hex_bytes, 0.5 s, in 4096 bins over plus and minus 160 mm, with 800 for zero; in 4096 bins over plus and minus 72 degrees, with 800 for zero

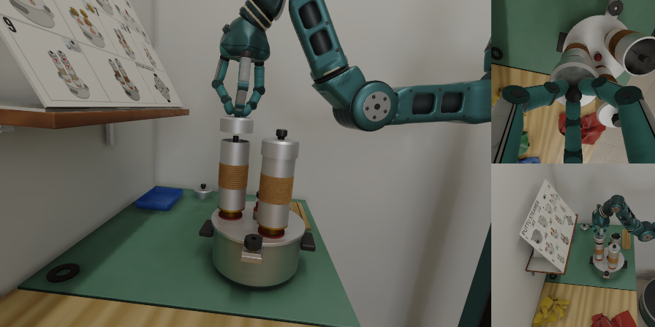R -15 7 508, -5 100 1, 92 5 -39, 14, tips 0 -15 152, 14 8 152, -14 8 152. Base. Camera 341, 2 22 97, 100 -7 0

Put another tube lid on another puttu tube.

7F7812936800800800FFF800800800800800800800800800800800800
